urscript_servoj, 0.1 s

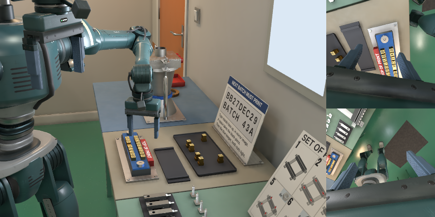R joints 151 41 -119 103 -45 97 -127, 369 -192 520, 0 0 -100, 0 -100 0, 110. L joints 53 79 -74 139 -110 82 -15, 281 281 170, 1 0 -100, -97 -24 -1, 77. Torso joints 494. Base. Camera 887 -752 749, -42 82 -38, 89 46 0
servoj([2.6345, 0.7119, -2.0762, 1.7898, -0.7840, 1.6852, -2.2248]) # right
rq_move(0) # right
servoj([0.9324, 1.3721, -1.2948, 2.4219, -1.9244, 1.4295, -0.2689]) # left
rq_move(75) # left
set_torso([0.494])
set_base([0.000, 0.000, 0.0000])

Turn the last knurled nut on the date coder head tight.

servoj([0.9898, 1.3575, -1.2365, 2.4107, -1.8255, 1.5041, -0.1890]) # left
rq_move(70) # left
set_base([0.000, 0.000, 0.0001])
